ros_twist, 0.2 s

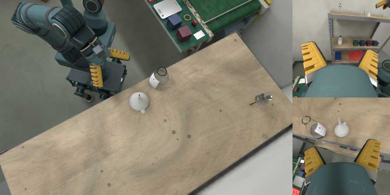R 422 -410 1641, 70 -31 -64, -41 -91 -1, 87. L 348 285 1533, 64 -76 -7, -77 -64 -8, 87. Camera 554 -641 2238, -2 29 -96, 97 26 6

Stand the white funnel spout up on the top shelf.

finished: true
